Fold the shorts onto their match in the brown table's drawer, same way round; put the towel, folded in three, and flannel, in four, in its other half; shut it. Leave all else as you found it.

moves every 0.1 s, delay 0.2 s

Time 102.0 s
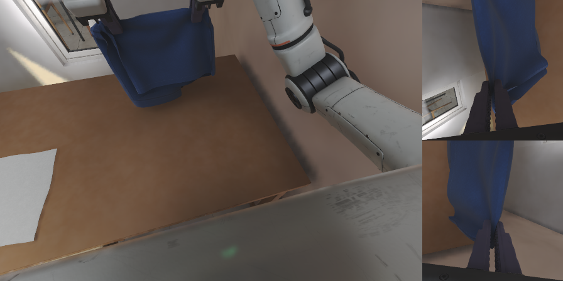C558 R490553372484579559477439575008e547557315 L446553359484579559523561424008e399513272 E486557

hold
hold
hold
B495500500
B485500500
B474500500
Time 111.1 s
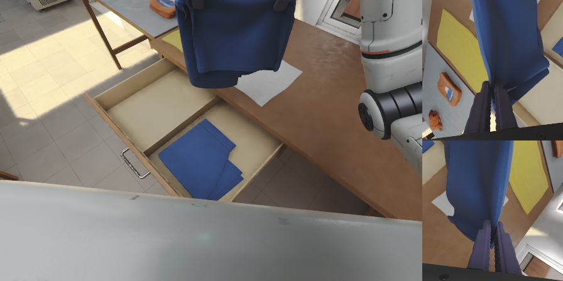C561 R538552368505579561504438579008e573556295 L493553371505579561496561421007e419513305 E506560

R501500487499505501500e522481500 L507500498498505501500
R501501483498507502500e524477499 L508500498498507501500
R501501480497508502500e523474498 L509501499498509501500
R501502479497508502500e518474498 L510502498498509501500
R502503480497508502500e516476497 L510502498498508501500
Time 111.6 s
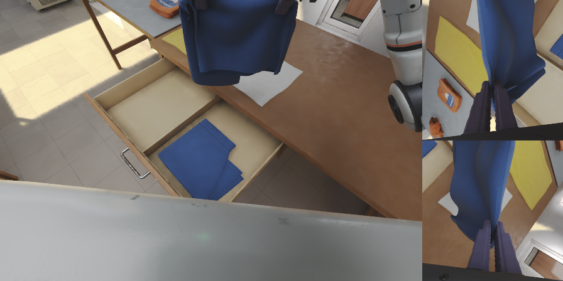C561 R538552362509580559511440579008e584545295 L495553370509581558488559420007e420513305 E506560

R502503481497508502500e513476497 L510502498498508501500
R502503482497509502500e508479498 L509503498498509501500
R502504482496509501500e507482498 L508504499498509501500
R501505483496508501500e506483498 L507504499497509502500e501501500
R501505484497508502500e505484497 L507504498498508502500e505503502
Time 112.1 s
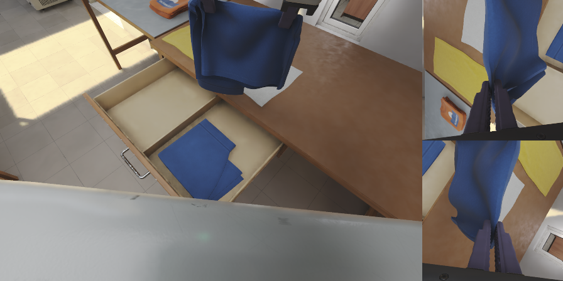C561 R540554351516583553526445579008e590534293 L501555369516584552474555421007e422514306 E506560

R501505486497509502500e503487498 L507505498498508501500e504505502
R501505486497509502500e503488498 L507506498498509501500
R501506487497508502500e502488498 L506506499497509501500
R501507488497508501500e500490499 L506506499497508501500
R502507489497509501500e498493500 L506507499498508501500
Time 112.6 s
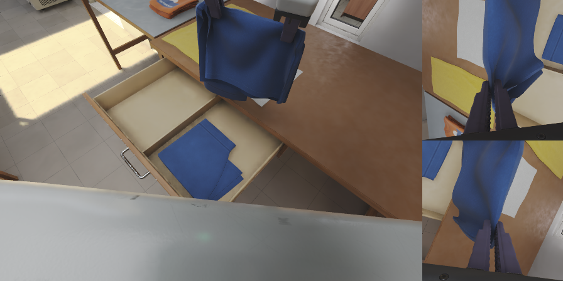C561 R540557343522586545540450577008e593527292 L505558368522586545460550423007e424516307 E506560

R501507490497509502500e498494500 L505507499498508501500
R501508491497509502500e499496500 L504507498498509501500
R501508492497509501500e499496500 L504507499498509502500
R501508493497508501500e497497501 L503508499498508502500
R501509495497508502500e497498501 L503509499497508501500
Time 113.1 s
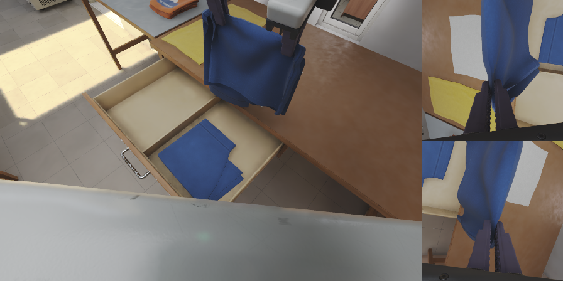C561 R541562338526589537553455572008e592524292 L507562368527589537447546429007e425519308 E506560

R500509496497508502500e498500501 L502509500497508501500
R500510497497508502500e499498500 L502510500498507502500
R500513497497505503500e503497498 L501512499497505503500
R500516498496502504500e508497496 L500515499496502504500
R500520499496500505500e508498496 L500520500496500505500
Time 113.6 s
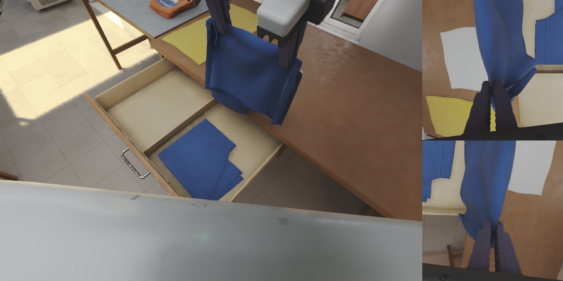C561 R541567335528592528565461565008e592523292 L509567368528592528436540435007e429522309 E506560

R499523499495500505500e508499496 L499524500496500505500
R499526499495500505500e508501496 L499527499496500505500
R500528500496500505500e508508497 L499528499496500505500
R500529499496500505500e508516498 L499529500496500505500
R500528499495500505500e505515499 L499528500496500505500
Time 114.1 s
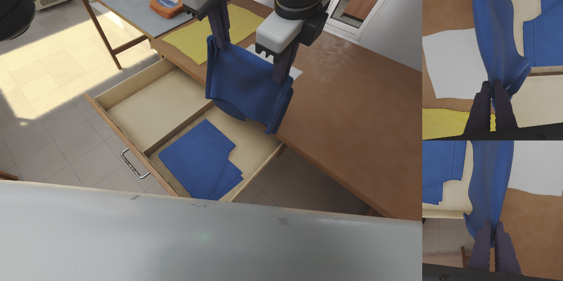C561 R541579335520596520568472568008e596524290 L509580367521596520432529432007e435526310 E506560

R500527500496500504500 L499527500496499505500
R500526500496500504500 L499526499496499504500
R500525500497500504500 L500524500497500503500
R500523499497500503500 L500523500498500503500
R500520499498500502500 L500520500499500503500
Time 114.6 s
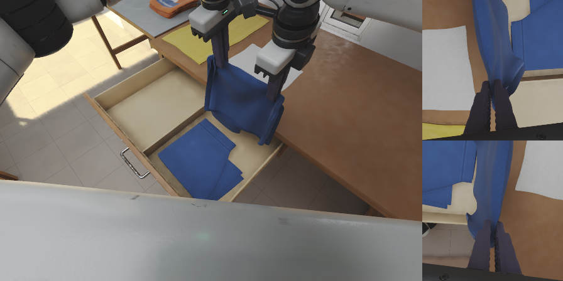C561 R541594335512599512570483570008e598532290 L508594367512598512431517430007e443532311 E506560

R500516500499500502500 L500516500499500502500
R500511500499500501500 L500511500499500501500
R500507500499500501500 L499506500499500501500
L499503500
hold
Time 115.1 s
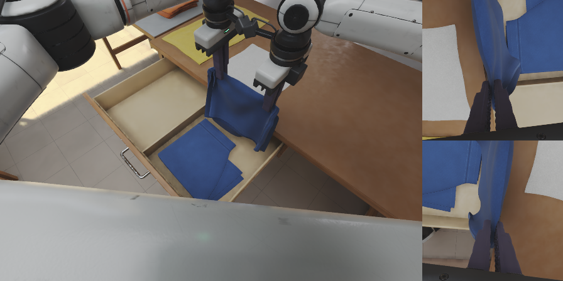C561 R541603335509599509570487570008e599536289 L508604367509599509430513430007e447536310 E506560

hold
hold
hold
hold
L500499500
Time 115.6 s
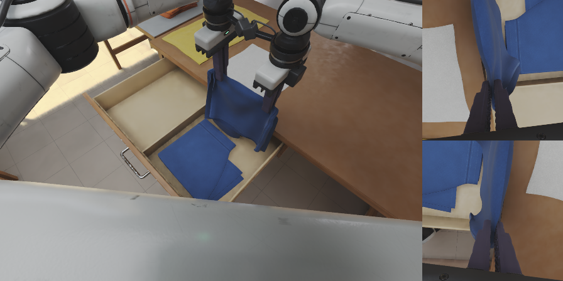C561 R541604335509599509570488570008e599536289 L508604367509599509430512430007e447536310 E506560

hold
hold
hold
hold
hold
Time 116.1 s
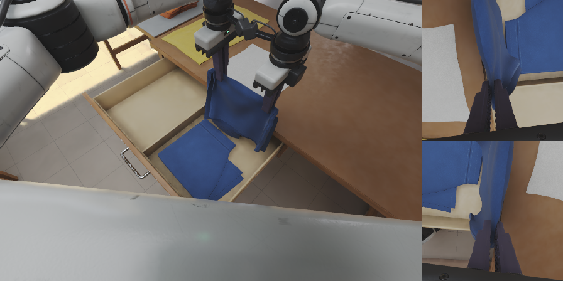C561 R541604335509599509570488570008e599536289 L508604367509599509430512430007e447536310 E506560

hold
hold
hold
hold
hold
